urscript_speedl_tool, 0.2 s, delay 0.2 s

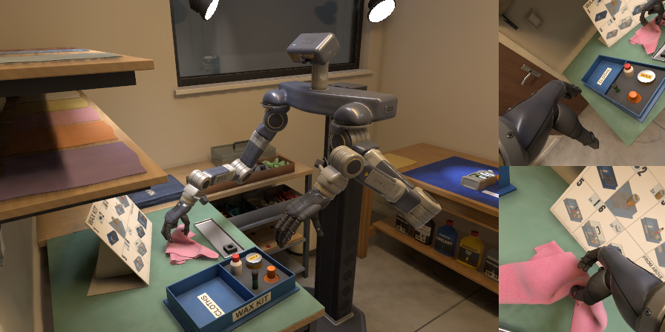R -297 731 1179, 0 100 0, -86 0 -50, 42, tips 15 19 124, 24 76 125, 7 76 125, -10 40 66, -22 40 59. L 122 514 817, 0 100 0, 98 0 22, 96, tips 15 12 123, 21 -106 124, 4 -106 125, -13 -107 122, -28 -104 102. Base. Camera 1576, -1 35 94, 100 3 0

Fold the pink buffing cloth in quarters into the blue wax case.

speedl(in_tool([-0.087, -0.058, -0.099, 0.00, 0.00, 0.00]), a=5) # right
rq_move(137) # right
set_thumb([0.000, 0.000, 0.000]) # right
set_index([0.000, 0.000, 0.000]) # right
set_middle([0.000, 0.000, 0.000]) # right
set_ring([0.000, 0.000, 0.000]) # right
set_little([0.000, 0.000, 0.000]) # right
speedl(in_tool([0.000, 0.000, 0.000, 0.00, 0.00, 0.00]), a=5) # left
rq_move(0) # left
set_thumb([0.000, 0.000, 0.000]) # left
set_index([0.000, 0.000, 0.000]) # left
set_middle([0.000, 0.000, 0.000]) # left
set_ring([0.000, 0.000, 0.000]) # left
set_little([0.000, 0.000, 0.000]) # left
set_base([0.000, 0.000, 0.00])
